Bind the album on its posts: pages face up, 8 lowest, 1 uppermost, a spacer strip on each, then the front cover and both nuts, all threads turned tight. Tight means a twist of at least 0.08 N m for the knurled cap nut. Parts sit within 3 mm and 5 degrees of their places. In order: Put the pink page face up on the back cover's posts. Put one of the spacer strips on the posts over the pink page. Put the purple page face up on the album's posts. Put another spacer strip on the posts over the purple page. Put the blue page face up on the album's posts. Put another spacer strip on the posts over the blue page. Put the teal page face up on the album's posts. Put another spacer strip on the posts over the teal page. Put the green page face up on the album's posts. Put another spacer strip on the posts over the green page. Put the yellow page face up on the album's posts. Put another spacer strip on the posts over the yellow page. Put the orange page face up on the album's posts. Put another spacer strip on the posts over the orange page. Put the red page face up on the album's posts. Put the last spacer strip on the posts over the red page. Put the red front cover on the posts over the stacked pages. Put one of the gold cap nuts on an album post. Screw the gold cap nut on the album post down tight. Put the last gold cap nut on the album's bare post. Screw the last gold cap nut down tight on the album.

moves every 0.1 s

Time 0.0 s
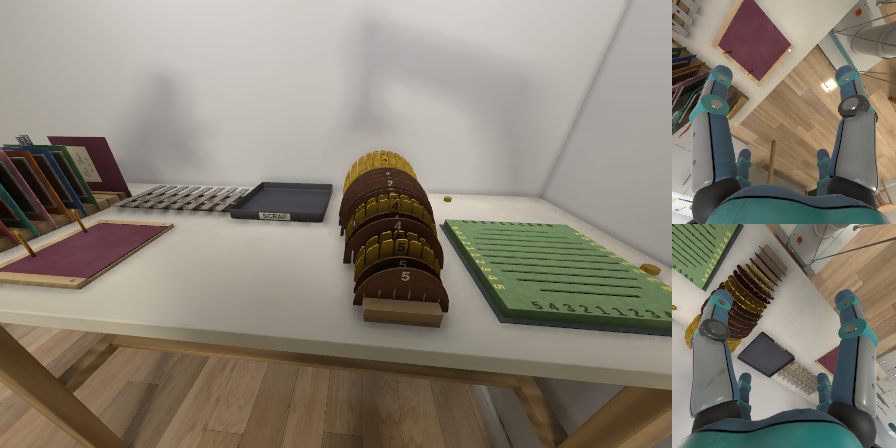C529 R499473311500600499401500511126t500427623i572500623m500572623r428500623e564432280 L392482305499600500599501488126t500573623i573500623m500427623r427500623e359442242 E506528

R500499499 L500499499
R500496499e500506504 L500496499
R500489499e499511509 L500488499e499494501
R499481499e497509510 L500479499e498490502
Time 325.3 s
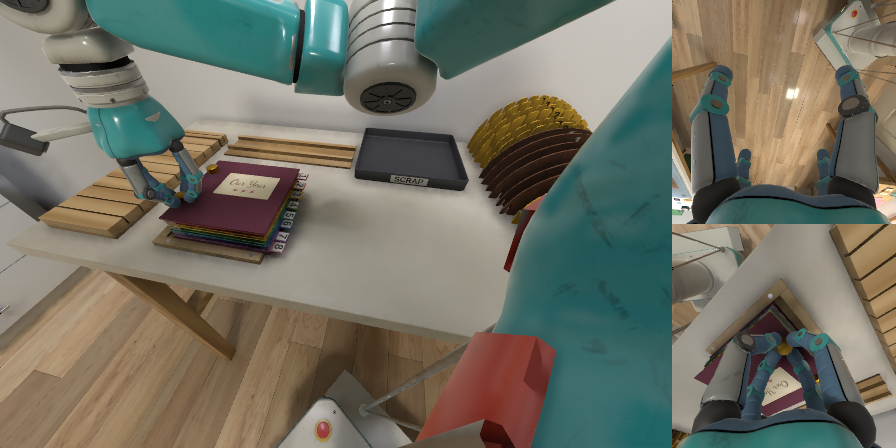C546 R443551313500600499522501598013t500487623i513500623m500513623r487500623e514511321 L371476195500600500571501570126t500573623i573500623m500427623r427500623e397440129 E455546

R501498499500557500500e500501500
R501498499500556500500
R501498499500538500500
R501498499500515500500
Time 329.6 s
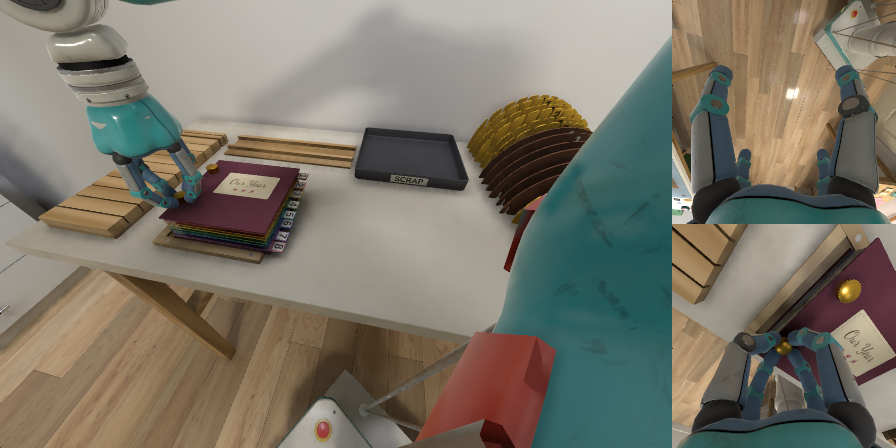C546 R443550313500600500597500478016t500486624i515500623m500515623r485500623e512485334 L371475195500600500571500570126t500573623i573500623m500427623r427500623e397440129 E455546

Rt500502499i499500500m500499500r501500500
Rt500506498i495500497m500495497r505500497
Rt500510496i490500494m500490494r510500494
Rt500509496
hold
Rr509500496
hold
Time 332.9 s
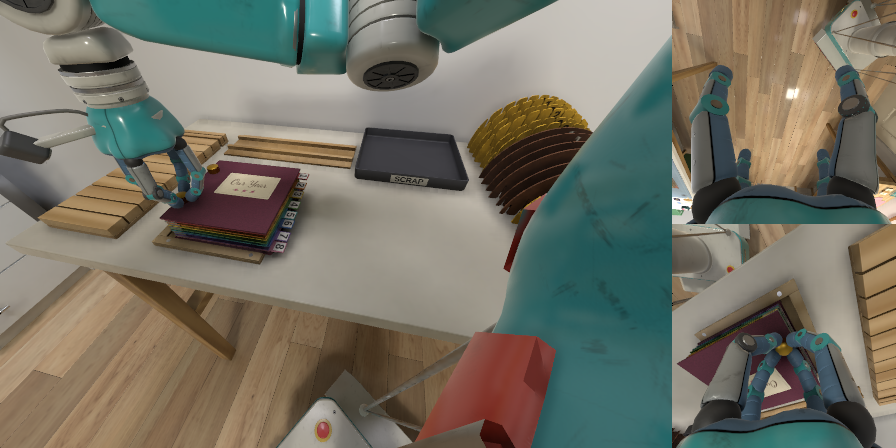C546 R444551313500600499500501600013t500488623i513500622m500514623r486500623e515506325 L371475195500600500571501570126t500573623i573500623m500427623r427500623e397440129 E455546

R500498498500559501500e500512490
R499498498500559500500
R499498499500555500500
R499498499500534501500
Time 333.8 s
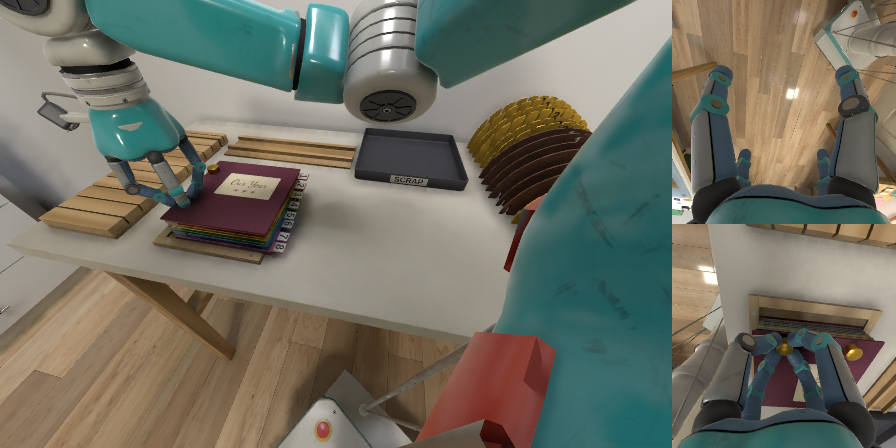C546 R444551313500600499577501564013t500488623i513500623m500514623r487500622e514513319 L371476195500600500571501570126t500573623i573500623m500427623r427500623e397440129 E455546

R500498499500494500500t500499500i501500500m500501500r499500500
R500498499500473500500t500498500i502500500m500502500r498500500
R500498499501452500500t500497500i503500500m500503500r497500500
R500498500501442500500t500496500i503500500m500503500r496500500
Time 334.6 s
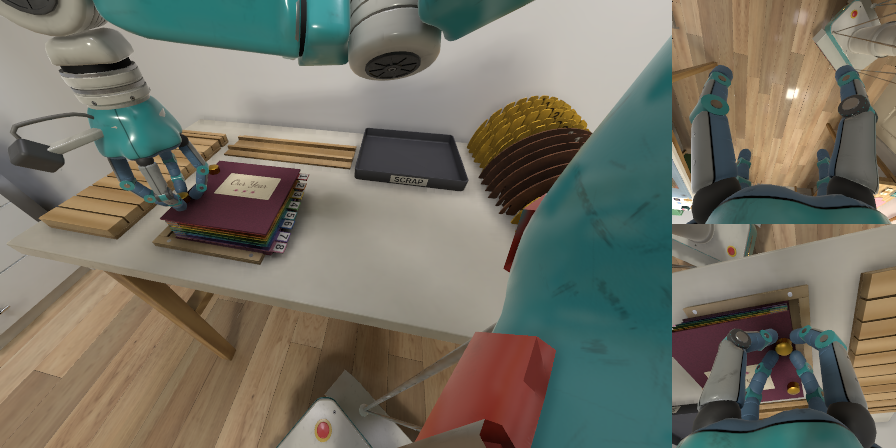C546 R444551313499600500451500587024t500481623i518500623m500519623r482500623e515504327 L371476195500600500571500570126t500573623i573500623m500427623r427500623e397440129 E455546

R500499500501441500500i501500500
R500499500501441500500
R501498500500441499500m500501500
R501498500500441499500
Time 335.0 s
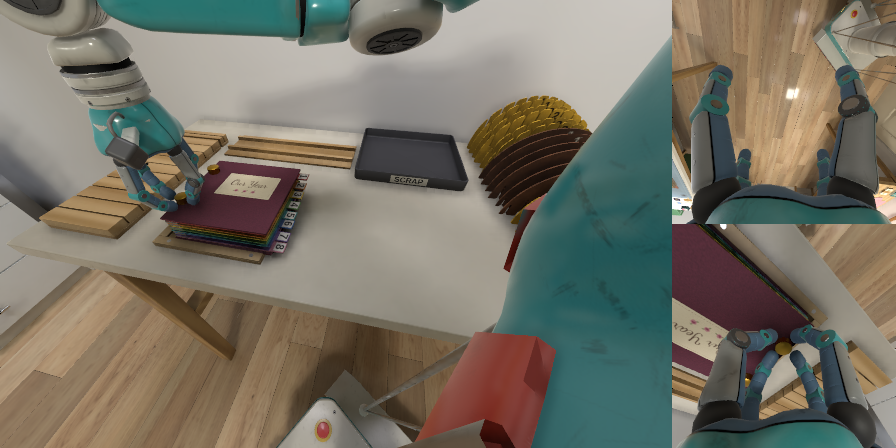C546 R444551313500600500401500516025t500481623i519500623m500519623r482500623e514499330 L371476195500600500571500570126t500573623i573500623m500427623r427500623e397440129 E455546

R500499500500441500500r499500500
R500499500500441500500
R501498500501441500500
R501498499501441500500
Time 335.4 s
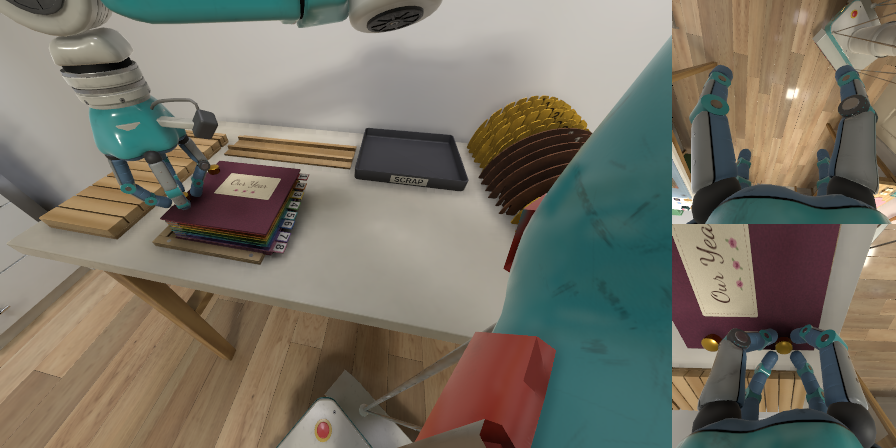C546 R444551313499600500418499442025t500481623i519500623m500520623r481500623e514494332 L371476195500600500571501570126t500573623i573500623m500427623r427500623e397440129 E455546

R501499499500441500500
R500499499500441500500e498488504
R500498500501441500500
R500498500501440500500
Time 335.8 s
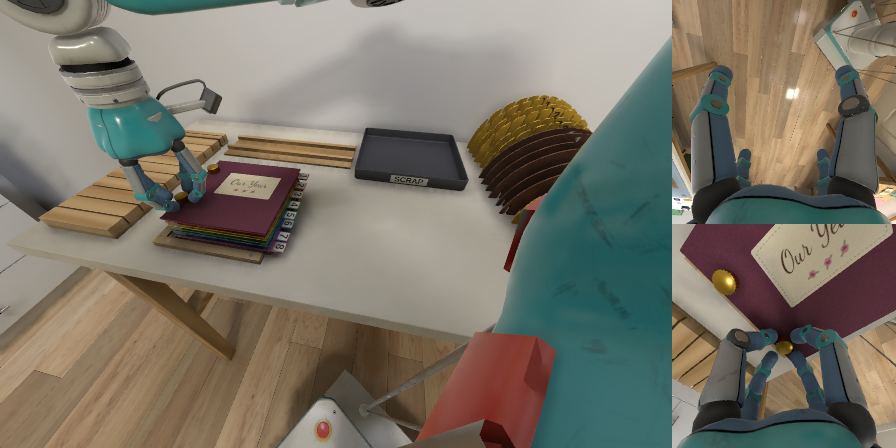C546 R443551313499600500494500400025t500481623i519500623m500520623r481500623e513489333 L371476195500600500571501570126t500573623i573500623m500427623r427500623e397440129 E455546

R501499499500440500500
R501499500500441500500
R501499500501441500500
R500498500501441500500
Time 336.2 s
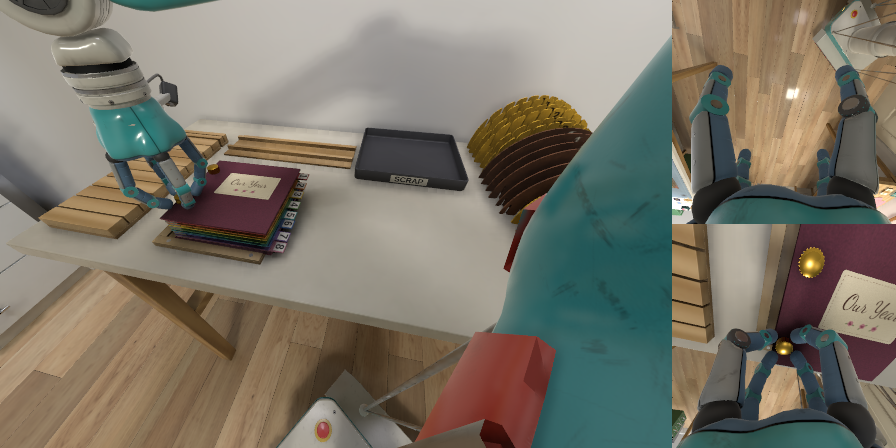C546 R444551313499600500581501442025t500481623i519500623m500520623r481500623e513487334 L371475195500600500571501570126t500573623i573500623m500427623r427500623e397440129 E455546

R501498500500445499500
R501498500500466500500
R500499500500488500500
R500499499
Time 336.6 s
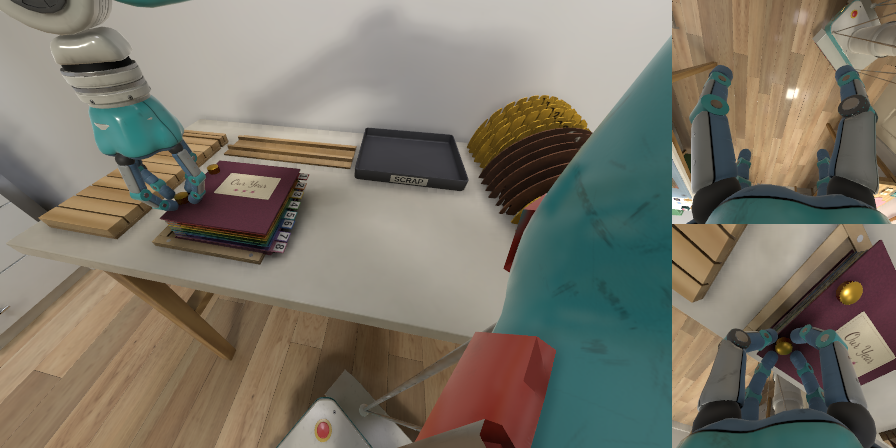C546 R443551313500600499598500480025t500481623i519500623m500520623r481500623e512485334 L371475195500600500571501570126t500573623i573500623m500427623r427500623e397440129 E455546

hold
Rt500504500i496500500m500496500r503500500
Rt500505500m500495500r504500500
Rt500505500i495500500m500495500
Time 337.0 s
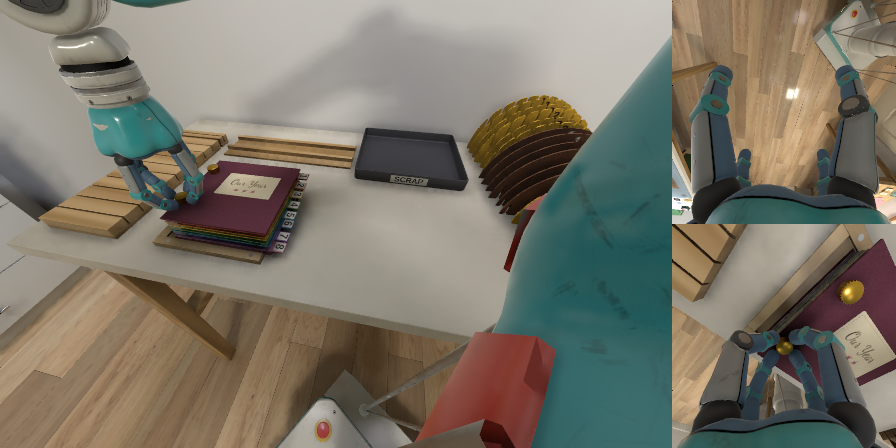C546 R443551313500600499598500479020t500484623i517500623m500517623r482500623e512485334 L371475195500600500571501570126t500573623i573500623m500427623r427500623e397440129 E455546

Rt500505500i495500500m500494500r504500500
Rt500505500i495500500m500494500r504500500
Rt500499500i500500499m500499500r504500501
Rt500499499i500500499m500500499r505500500
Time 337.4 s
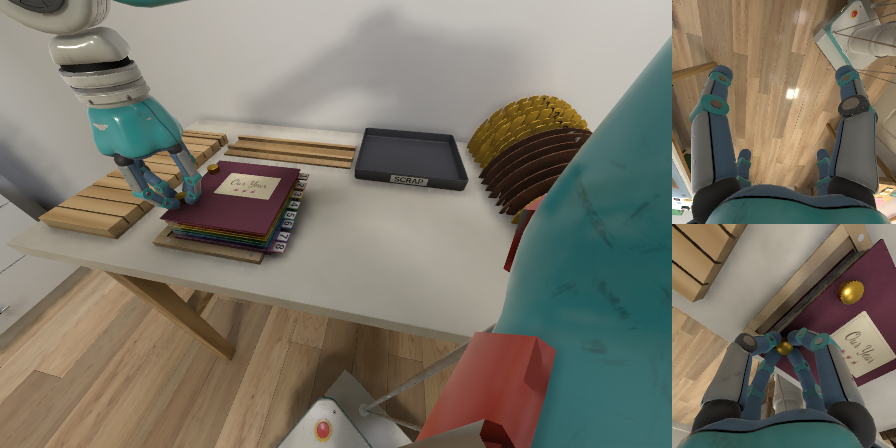C546 R443551313500600499598500479016t500486624i515500624m500515624r486500624e512485334 L371476195500600500571501570126t500573623i573500623m500427623r427500623e397440129 E455546

Rt500505497i493500497m500492496r504500498
Rt500509496i488500495m500487494r508500495
Rt500508498i490500497m500490496r506500496
Ri491500496
hold
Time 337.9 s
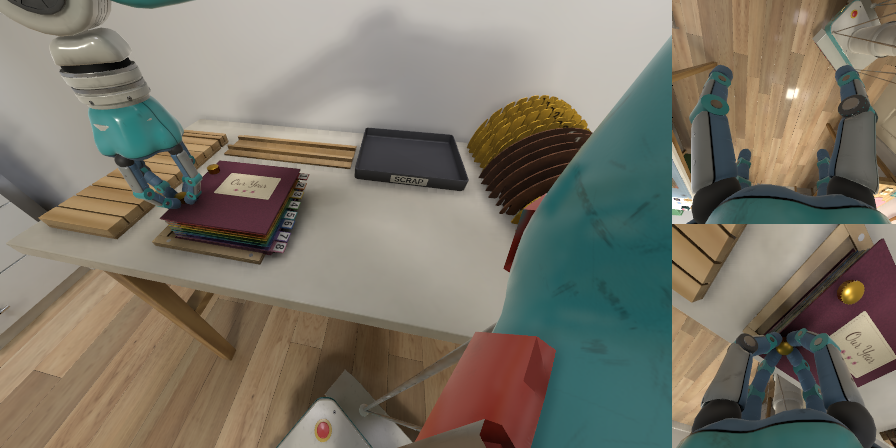C546 R443551313500600499598500479013t500488624i514500623m500514624r487500623e512485334 L371476195500600500571501570126t500573623i573500623m500427623r427500623e397440129 E455546

Rt500506497
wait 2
R501498500500524501500
R501498500500549501500
R501498500500559500500e500504499
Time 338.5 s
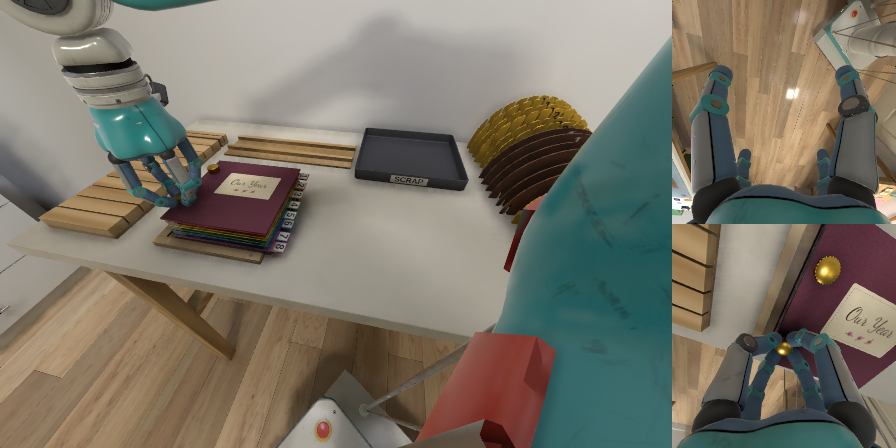C546 R444551313499600499578500437013t500487624i513500623m500513624r487500623e513486334 L371475195500600500571501570126t500573623i573500623m500427623r427500623e397440129 E455546

R501498500500560500500
R501498500500559500500
R501498499499559500500m499490496
R501499499499560500500m499490495
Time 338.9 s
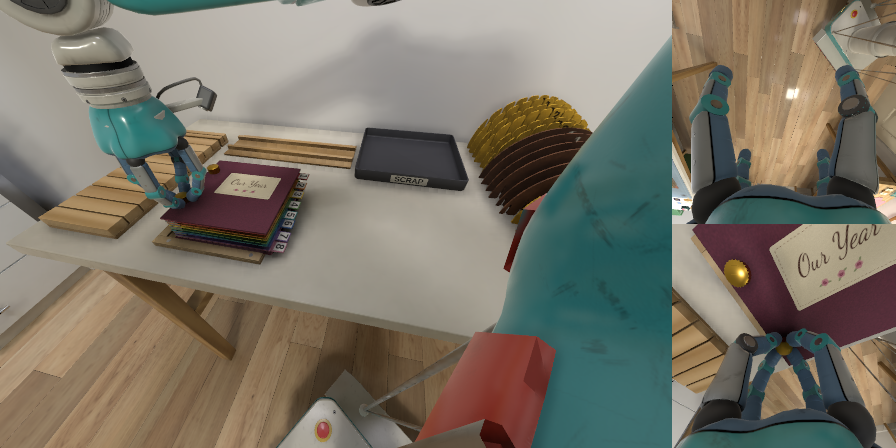C546 R444551313500600499500499400013t500487624i513500623m500513624r487500623e513489334 L371475195500600500571501570126t500573623i573500623m500427623r427500623e397440129 E455546

R501499499500560500500m499490495
R501498499500559500500m498490495
R501498499500559500500t500507497m498491496e502507498
R501498499500560500500m498491496
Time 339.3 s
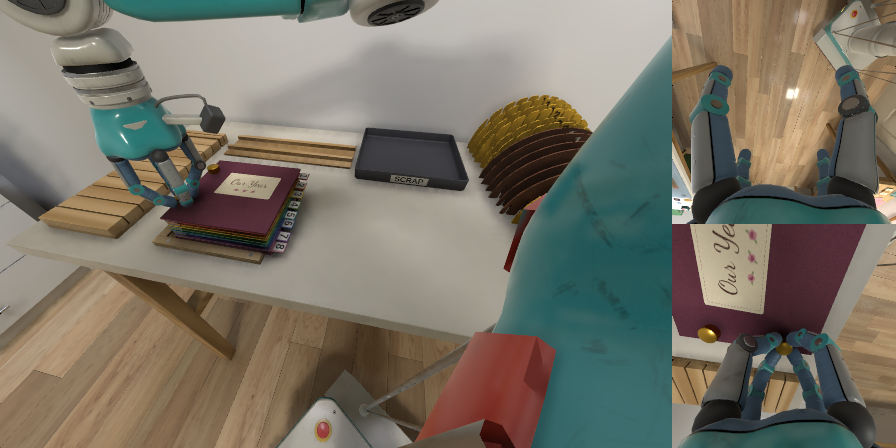C546 R444551313500600500422500438013t500488624i513500623m500513624r487500623e514493332 L371475195500600500571501570126t500573623i573500623m500427623r427500623e397440129 E455546

R501498499500560500500m498491495
R501498498500559501500m498490495
R501498498500559501500m498490495
R501498498499559500500i492501496m498489495r506501497
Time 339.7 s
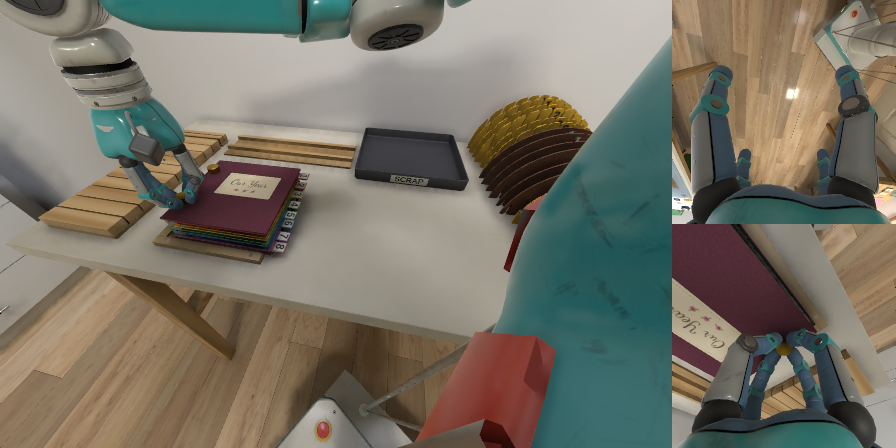C546 R444551313499600500401499511012t500488624i513500623m500514624r486500623e515498330 L371475195500600500571501570126t500573623i573500623m500427623r427500623e397440129 E455546

R500498498499559500500t499507496i491501496m498489495r507501497e500509495
R500498498500560500500t499508495i490501495m498488494r508501496
R500498498500560501500i489501495m498487494r509501496
R500498498500559501500i489501495m497487494r509501496
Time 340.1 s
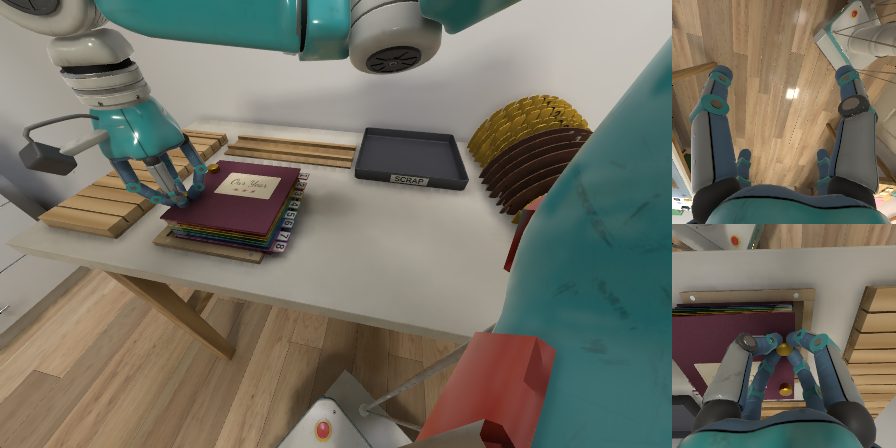C546 R444551313500600500447500585012t500488623i513500623m500514624r487500623e515503328 L371475195500600500571501570126t500573623i573500623m500427623r427500623e397440129 E455546

R500498499500559500500t499508496i490501495m497487494r509501496
R500498499499559500500t499508496i490501495m497487493r509501496
R500498499500560501500t499508496i490501495m497487494r508501496e500512490
R500498499500559501500t499508496i490501495m497487494r508501496
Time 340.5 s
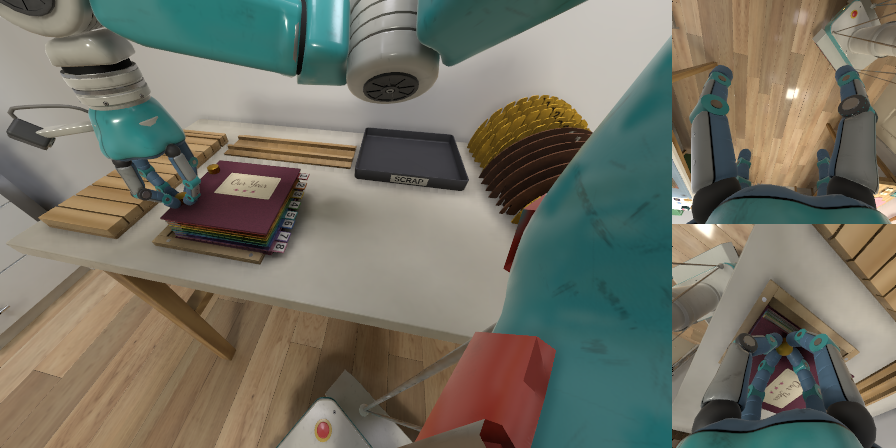C546 R444551313500600500544500590012t500488623i513500623m500513624r487500623e515509323 L371475195500600500571500570126t500573623i573500623m500427623r427500623e397440129 E455546

R500498499500555500500t499508496i490501495m497487494r508501496
R500498499500535500500t499508496i490501495m497487494r508501496
Rt499508496i490501495m497487494r508501496
Rt499508496i490501495m497487494r508501496
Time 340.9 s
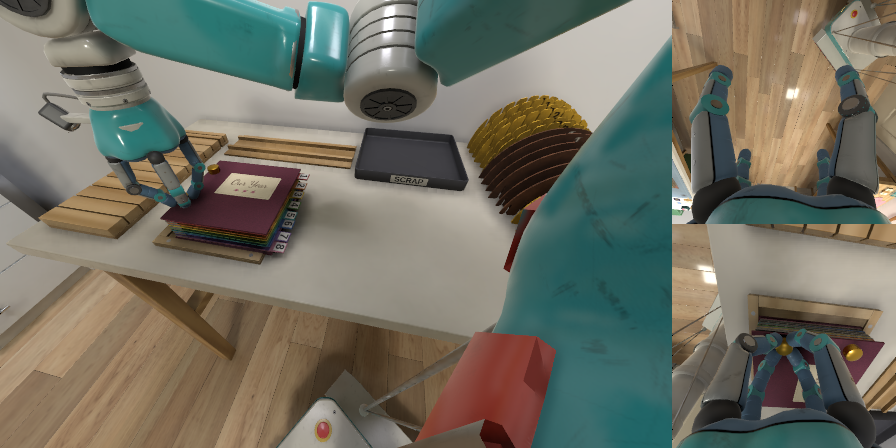C546 R444551313500600500577500564012t500488623i513500623m500513624r487500623e514513320 L371476195500600500571501570126t500573623i573500623m500427623r427500623e397440129 E455546

Rt499508496i490501495m497487494r509501496
Rt499506497i492501496m498490495r506501497
Rt500502499i497500499m499497499r502500499
R500498499500495500500t500499500i501500500m500501500r499500500
R500498499500475500500t500498500i502500500m500502500r498500500
R501498499500454500500t500497500i503500500m500503500r497500500
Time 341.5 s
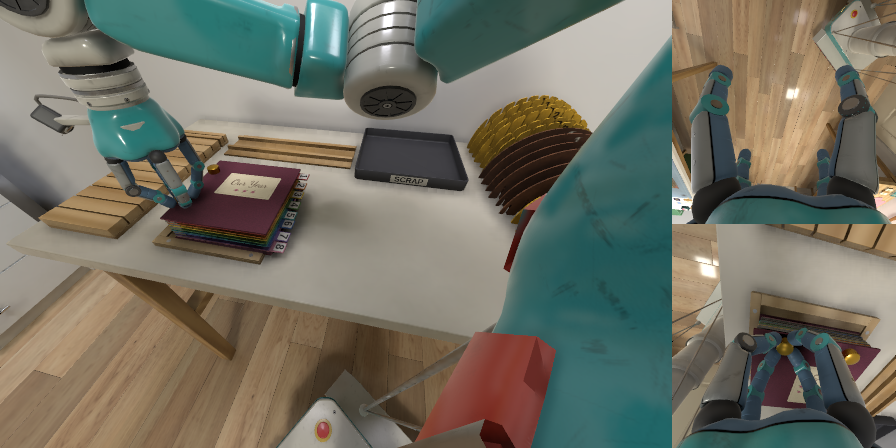C546 R444551313500600500565500576016t500486623i515500624m500516624r485500623e514512321 L371476195500600500571501570126t500573623i573500623m500427623r427500623e397440129 E455546

R501498500500445500500t500496500i504500500m500503500r496500500e502486514
R501498500500444500500t500495500i504500499m500504499r496500500
R501499500500444500500m500503499
R501499500500444500500m500501499
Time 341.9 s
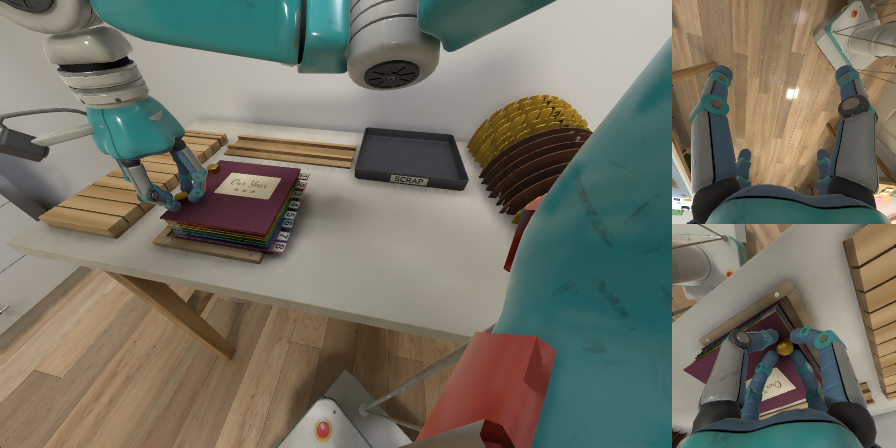C546 R444551313499600499486500599025t500481623i519500623m500519624r482500623e515506326 L371475195500600500571501570126t500573623i573500623m500427623r427500623e397440129 E455546

R501499501501444500500
R500499500501444500500
R500499500500444500500
R501498500500443499500
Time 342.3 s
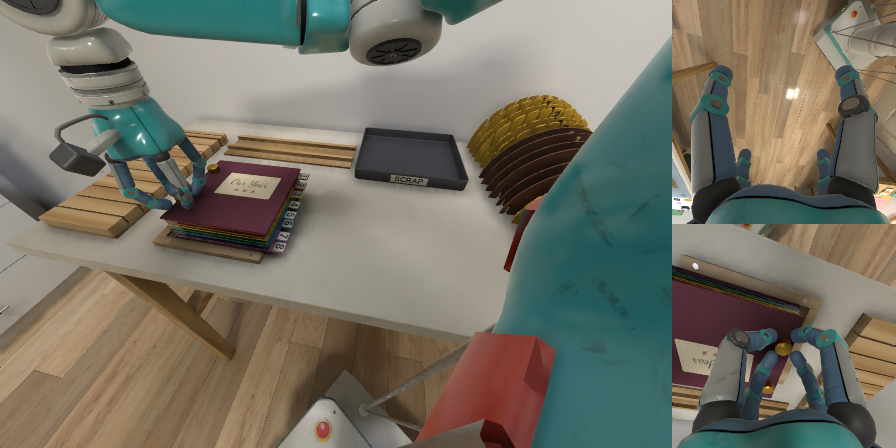C546 R444551313499600500417499555025t500481623i520500623m500519623r481500623e515501329 L371475195500600500571500570126t500573623i573500623m500427623r427500623e397440129 E455546

R501498500500443499500e499486507
R500499499500444500500
R501499500500444500500
R501498500501443500500
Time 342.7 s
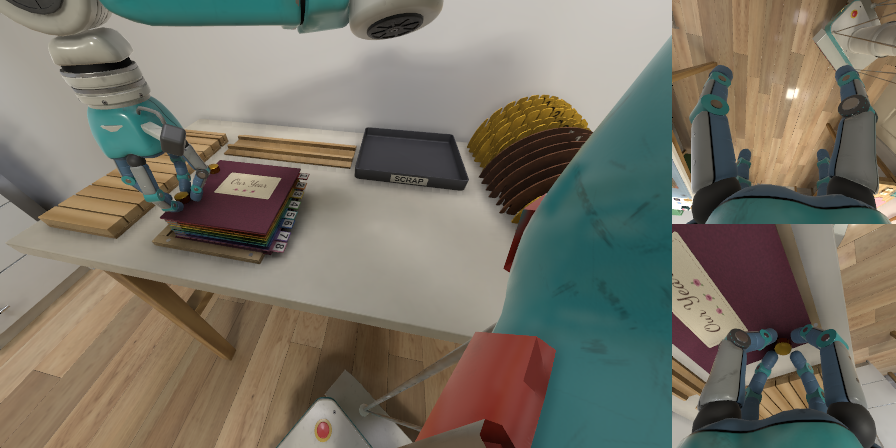C546 R444551313500600499404500474025t500481623i520500623m500519623r481500623e514495332 L371475195500600500571501570126t500573623i573500623m500427623r427500623e397440129 E455546

R500498499501443500500
R500499499500443500500
R501499500500444500500
R501499500501444500500
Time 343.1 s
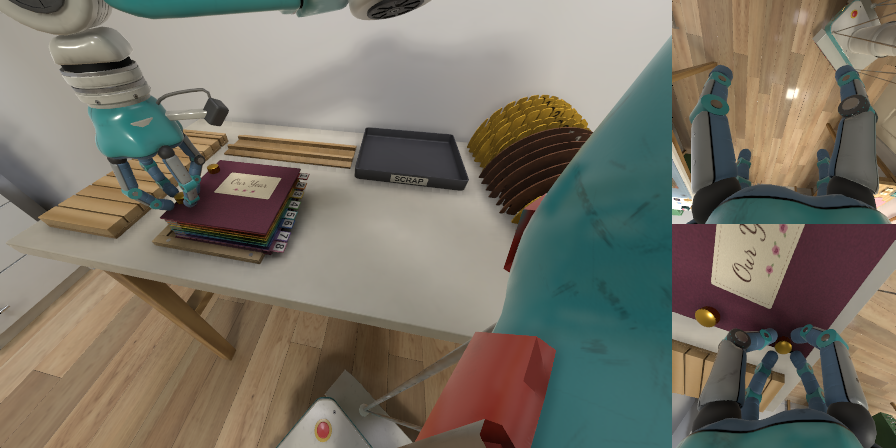C546 R444551313499600500457499410025t500481623i520500623m500519623r481500623e514491333 L371475195500600500571500570126t500573623i573500623m500427623r427500623e397440129 E455546

R501498500500443500500
R500498500500443500500
R500499499501444500500
R501499499501444500500e497489502
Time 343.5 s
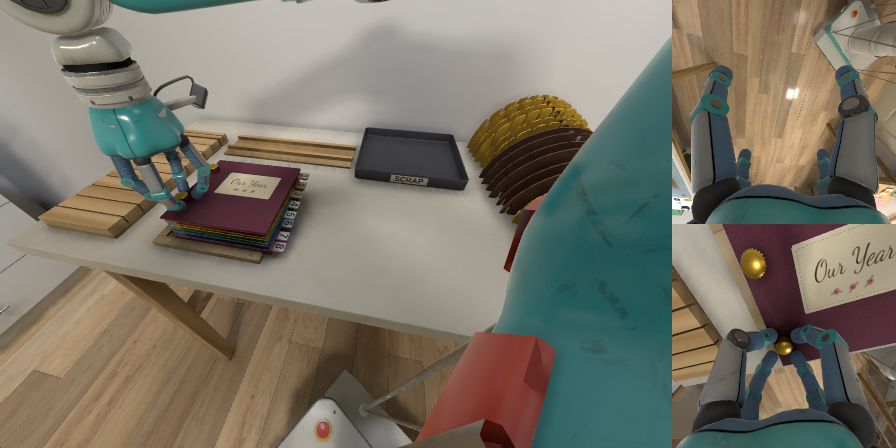C546 R444551313499600500539500408025t500481623i520500623m500519623r481500623e513488334 L371475195500600500571501570126t500573623i573500623m500427623r427500623e397440129 E455546

R501498500500444500500
R500498500500447500500
R501499500500467500500
R501499499500488500500
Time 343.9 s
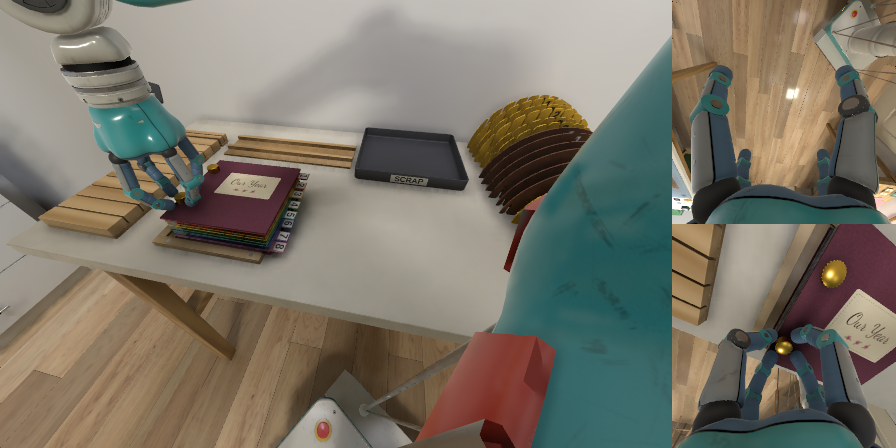C546 R444551313499600499588500453025t500481623i520500623m500519623r481500623e512485335 L371475195500600500571501570126t500573623i573500623m500427623r427500623e397440129 E455546

hold
hold
Rt500505500i496500500m500496500r504500500
Rm500495500r505500500
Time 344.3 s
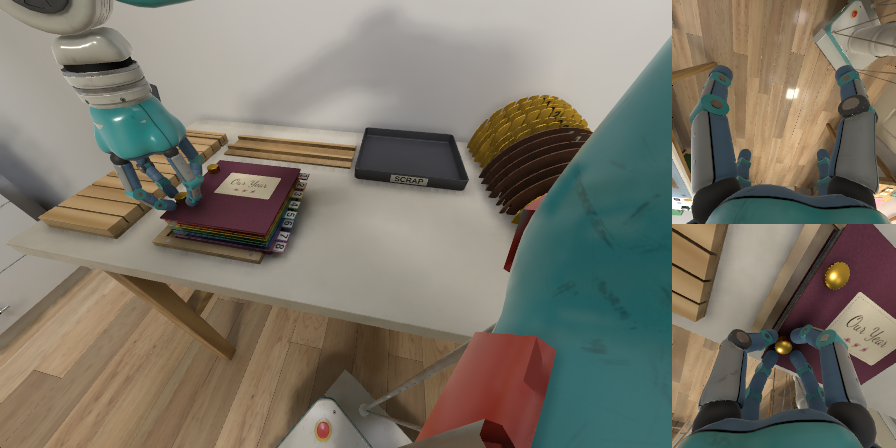C546 R444551313500600499590500457022t500483623i518500623m500518623r482500623e512485335 L371475195500600500571501570126t500573623i573500623m500427623r427500623e397440129 E455546

Rt500506500i496500500m500495500r505500500
Ri495500500m500494500r505500500
Rt500500499i495500500m500494500r505500500
Ri495500500m500499500r501500500
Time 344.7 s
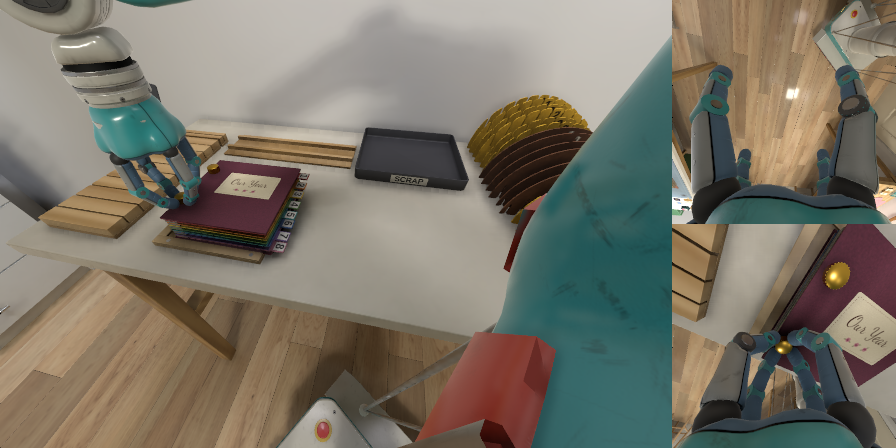C546 R444551313500600499590500457016t500484624i515500624m500513624r486500624e512485335 L371475195500600500571501570126t500573623i573500623m500427623r427500623e397440129 E455546

Rt500507497i494500497m500493496r507500496
R500499500t500513494i487500492m500486491r514500491
Ri487500492
Rt500511495
Rt500511495i487500493
Ri486500493
Rt500512494i486500492m500486492r514500493
hold
Ri485499492m500485492
Rr515499492
R500498501t500513493i485499491m500484491
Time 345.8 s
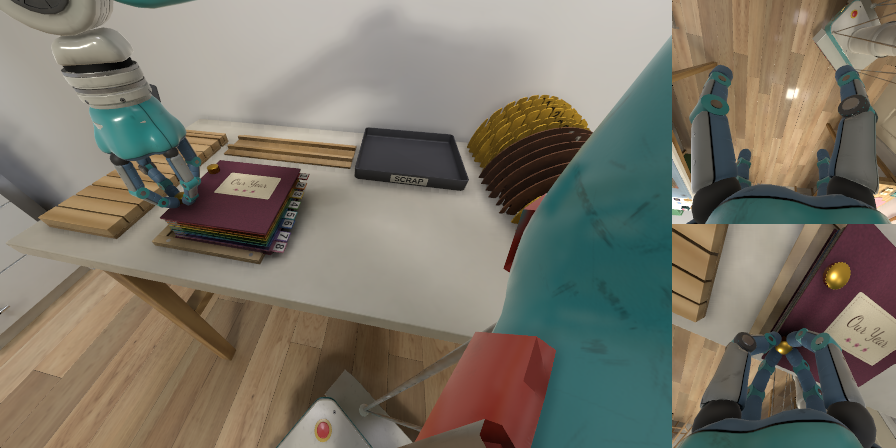C546 R444551313500600499590500457013t500486623i514500623m500512623r487500623e512485335 L371475195500600500571501570126t500573623i573500623m500427623r427500623e397440129 E455546

Ri484499491r516499491
Ri484499491r516499491
Ri484499491m500483491r516499491
Ri483499490m500483490r517499490
R501498499500512500500t500514493i483499490r517499490
R501498499500534500500i482499490m500482490r518499490
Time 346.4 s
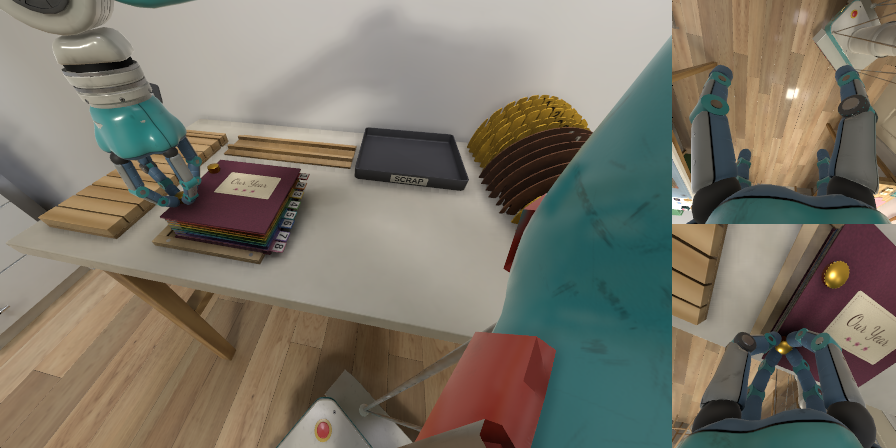C546 R444551313499600499587500451013t500486623i513500622m500512623r488500623e512485334 L371475195500600500571500570126t500573623i573500623m500427623r427500623e397440129 E455546

R500499499500550500500t500515492i482499489r518499489
R500498499500554500500i482499489m500482489r518499489
R500498499500555500500
R500498499500555500500t500512494i485499492m500484491r516499492
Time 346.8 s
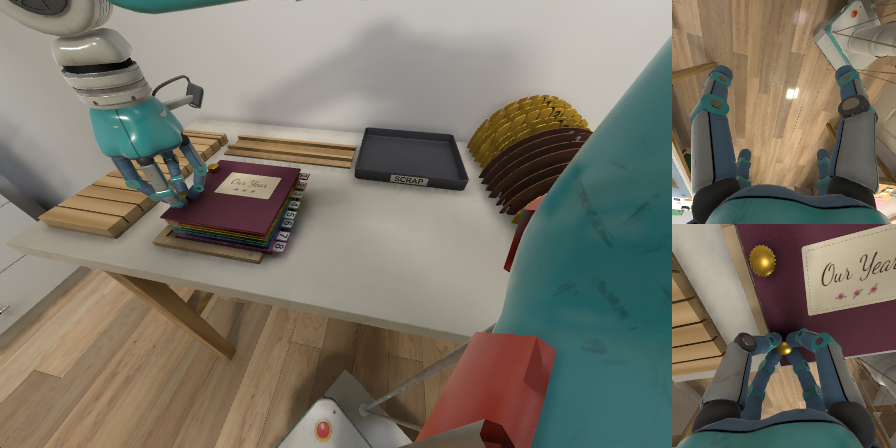C546 R444551313500600500527500404012t500487623i513500622m500513623r488500622e513489334 L371475195500600500571501570126t500573623i573500623m500427623r427500623e397440129 E455546

R500498499500555500500t500510495i488499494m500486493r513499494e500505498
R500498500500555500500i488499493r513499493
R500498500499555500500i487499493r513499493
R500498500499555501500i487499493r513499493
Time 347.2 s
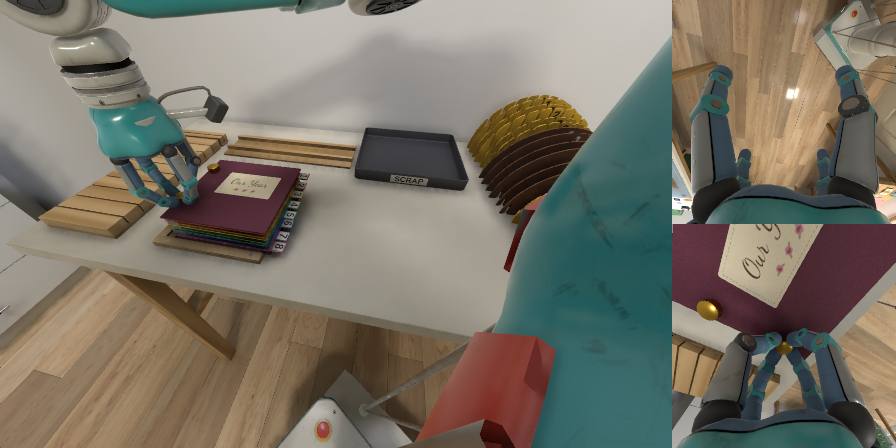C546 R443551313500600499447499415013t500487623i513500622m500513623r487500623e513492333 L371475195500600500571500570126t500573623i573500623m500427623r427500623e397440129 E455546

R500498500500555501500
R500498500500555500500
R500498500500555500500e500507497
R501498500500555500500
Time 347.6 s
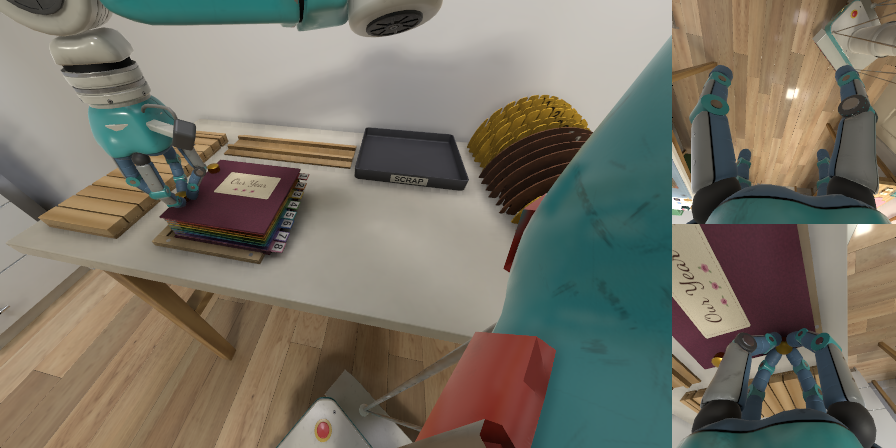C546 R443551314500600500402500482013t500487623i513500622m500513623r487500623e514495331 L371475195500600500571501570126t500573623i573500623m500427623r427500623e397440129 E455546

R501498500500555500500
R501498500500555500500
R501498500500555501500
R501498500500555501500
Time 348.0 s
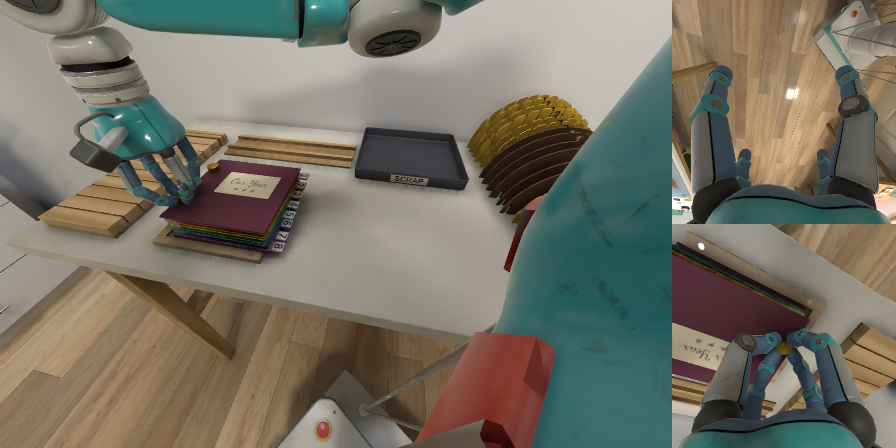C546 R443551314500600500414500552013t500487623i513500622m500513623r487500623e515500329 L371475195500600500571500570126t500573623i573500623m500427623r427500623e397440129 E455546

R501498500500549500500e501508495
R501498500500538500500
R501498500500529501500i486499492m500485491r514499492
R501498500500526501500i487499493m500486492r513499493
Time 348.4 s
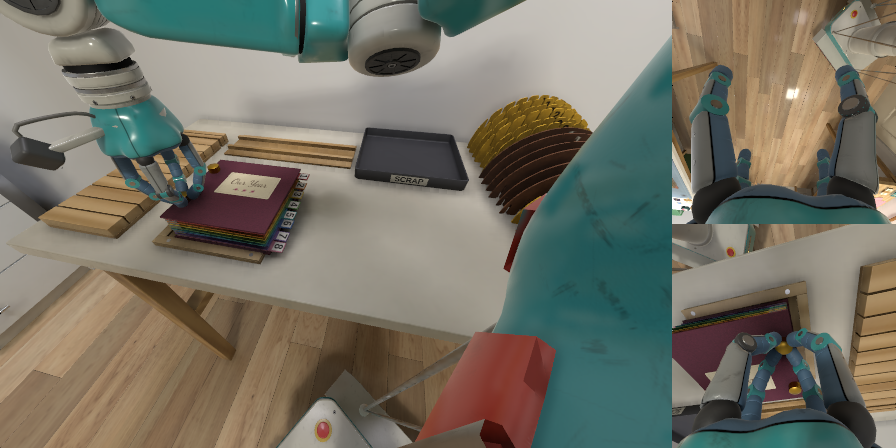C546 R444551314500600500469500595013t500487623i513500622m500513623r487500623e515504327 L371475195500600500571500570126t500573623i573500623m500427623r427500623e397440129 E455546

R501498500500526500500i487499493r513499493
R501498500500527500500i487499493r513499493
R501498500500527500500i486499493m500485492r514499493
R501498499500526500500t500512493i484499491m500484490r516499491
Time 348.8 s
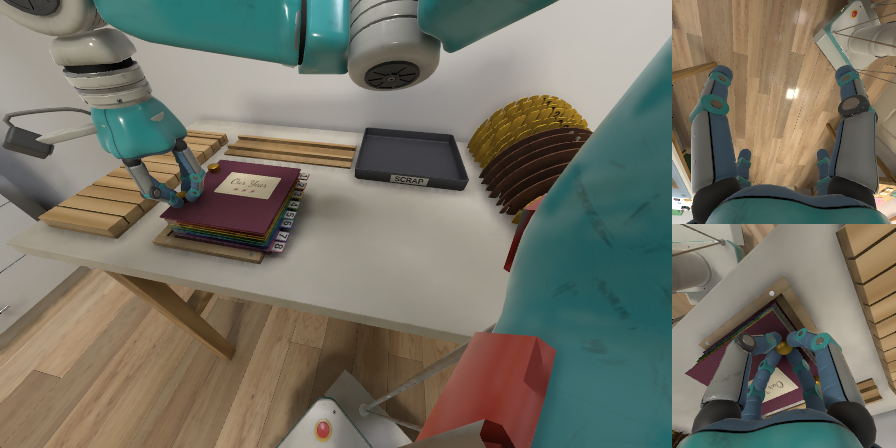C546 R444551314500600500509500600013t500487623i514500623m500512623r488500623e515507325 L371475195500600500571500570126t500573623i573500623m500427623r427500623e397440129 E455546

R501498499500522500500t500514493i482499490m500482490r517499490e501503498
R500497499500516501500t500514492i481499488m500482489r517499490
R500497500500511501500i480499488r516499490
R501497500500509500500i481499488m500481489r517499490
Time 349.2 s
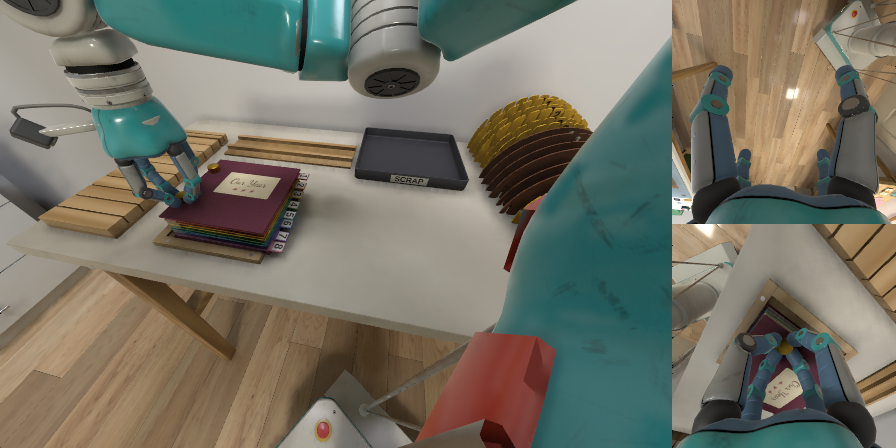C546 R444551314499600499534501594011t500487623i514500623m500512623r489500622e515508324 L371475195500600500571501570126t500573623i573500623m500427623r427500623e397440129 E455546

R501499499500498500500
hold
R501498500
hold
hold
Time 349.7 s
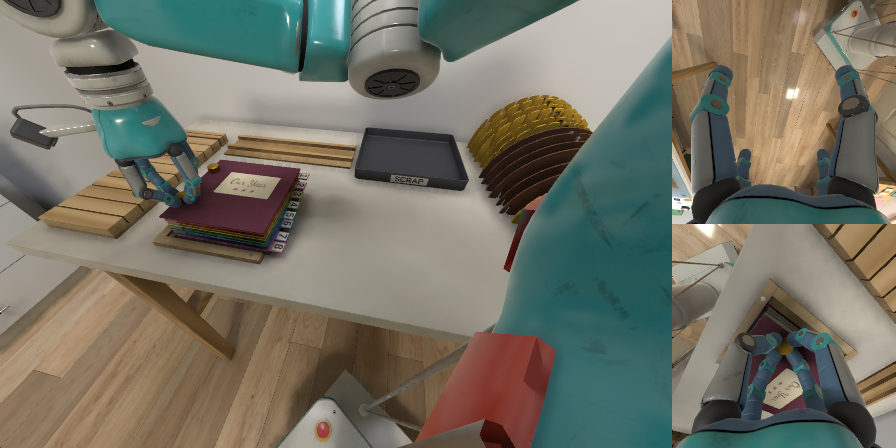C546 R444551314499600499532501595011t500488623i514500622m500512623r489500622e515508324 L371475195500600500571500570126t500573623i573500623m500427623r427500623e397440129 E455546

R501498500500504500500t500511494i484499491m500484491r514499492
R501498500500508500500t500512493i482499489m500482489r516499490
R501498499500510500500t500513493i481499489m501481489r517499490
R501498499500509500500i481499489r516499490
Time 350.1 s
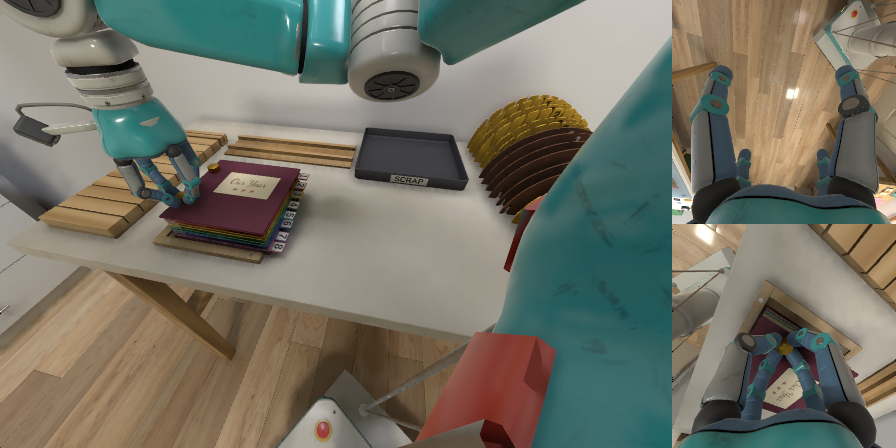C546 R444551314499600499541501591011t500487623i514500622m500512623r489500622e515509324 L371475195500600500571500570126t500573623i573500623m500427623r427500623e397440129 E455546

R500498499501505500500i481499488r516499490
hold
R501498500500501500500
hold
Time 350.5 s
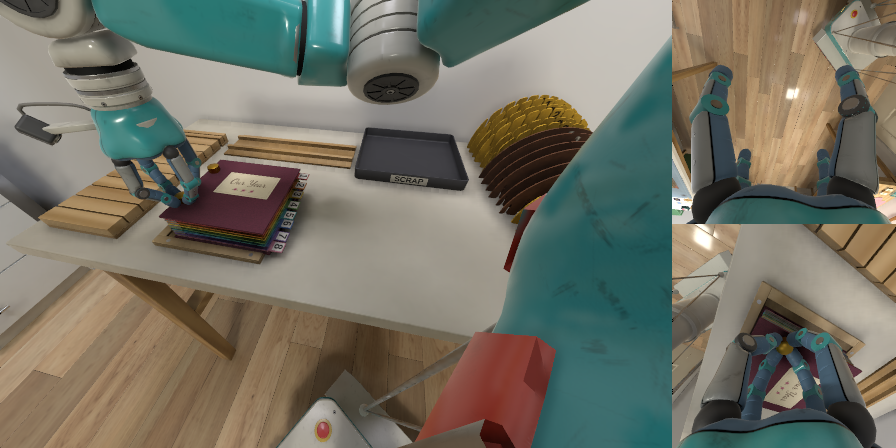C546 R444551314500600500545501589011t500488623i514500622m500512623r489500622e515509323 L371475195500600500571501570126t500573623i573500623m500427623r427500623e397440129 E455546

Rt500510495i485499492m501485492r512499493
Rt500503499i495500498m500495498r504500498
Rt500499500i501500500m500501500r499500500
Rt500498500i502500500m500502500r498500500
Rt500497500i503500500m500503500r497500500
Rt500496500i504500500m500504500r496500500
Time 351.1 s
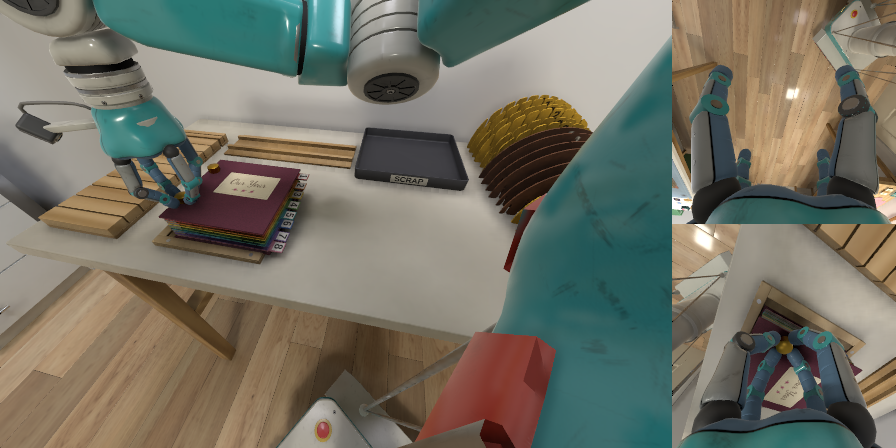C546 R444551314500600499545501589016t500485623i516500623m500514623r486500623e515509323 L371475195500600500571500570126t500573623i573500623m500427623r427500623e397440129 E455546

R500499499t500493500i506500500m500506500r493500500
Ri504500500
Ri502500500m500504500
Rt500497500
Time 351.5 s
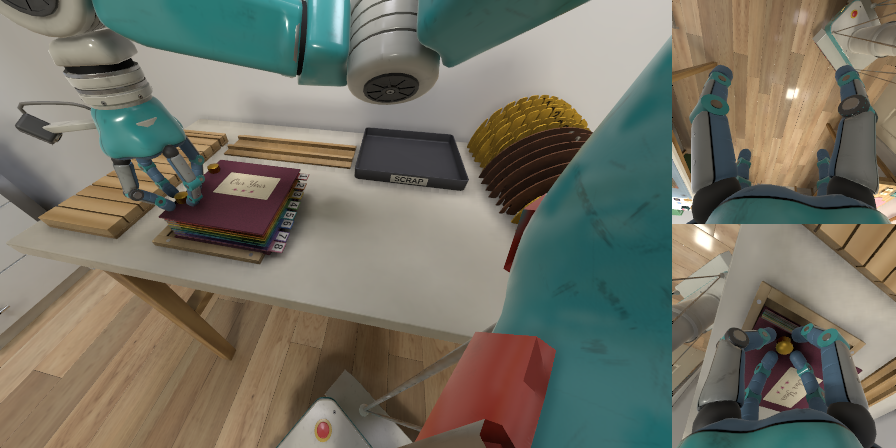C546 R444551314500600499545501589028t500479623i521500623m500520623r480500623e515509323 L371475195500600500571501570126t500573623i573500623m500427623r427500623e397440129 E455546

hold
Rt500499500
R501498500t500501500
R501497500
hold
R500495499t500501500
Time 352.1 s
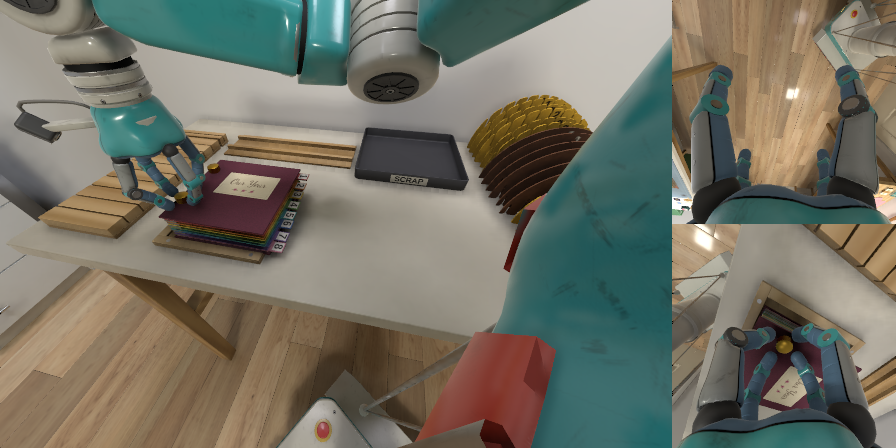C546 R444551314500600499545501589029t500478623i521500623m500521623r479500623e515509323 L371475195500600500571501570126t500573623i573500623m500427623r427500623e397440129 E455546

R500494499
R500495500
hold
hold
